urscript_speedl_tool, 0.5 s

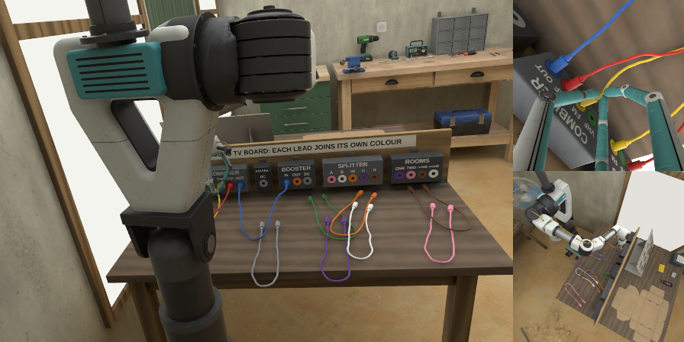R -194 553 1154, 2 99 11, -93 5 -37, 7, tips 0 -3 198, 10 11 199, -3 11 199. Base. Camera 616, -5 40 92, 99 11 0

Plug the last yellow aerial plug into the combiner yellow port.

speedl(in_tool([0.040, 0.016, 0.001, 0.00, 0.00, 0.00]), a=5)
rq_move(245)
set_thumb([0.000, 0.000, 0.000])
set_index([0.000, 0.000, 0.000])
set_middle([0.000, 0.000, 0.000])
set_base([0.000, 0.000, 0.000])
